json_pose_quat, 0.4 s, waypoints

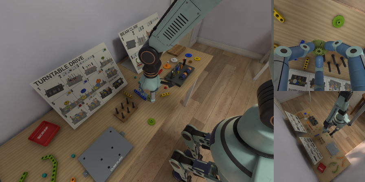R 360 87 855, 1 0 -100, 19 98 0, 25, tips 0 -19 146, 18 10 146, -18 10 146. Base. Camera 136 406 1355, 45 -47 -76, -77 -64 -6
{"arm": {"position": [0.360, 0.087, 0.855], "rotation": [0.004, 0.097, 0.995, 0.000], "gripper": 0.025, "thumb": [0.000, -0.019, 0.146], "index": [0.018, 0.010, 0.146], "middle": [-0.018, 0.010, 0.146]}, "base": [0.000, 0.000, 0.000]}

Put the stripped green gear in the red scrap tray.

{"arm": {"position": [0.361, 0.087, 0.855], "rotation": [0.005, 0.096, 0.995, -0.001], "gripper": 0.010, "thumb": [0.000, -0.008, 0.141], "index": [0.002, 0.002, 0.137], "middle": [-0.003, 0.002, 0.138]}, "base": [0.011, 0.068, 0.000]}
